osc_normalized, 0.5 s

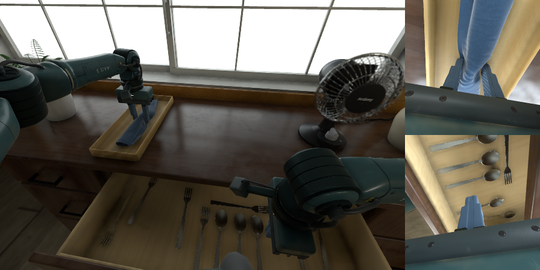R 293 -100 161, 14 0 -99, 99 0 14, 0. L 622 327 177, 0 0 -100, -1 100 0, 34. Base. Camera 114 14 541, 77 13 -63, 16 -99 0

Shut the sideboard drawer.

[0.000, 0.000, 0.000, 0.000, 0.000, 0.000, 1.00, -0.185, -0.006, 0.481, 0.004, -0.002, -0.002, -0.37, 0.000, 0.000, 0.000]
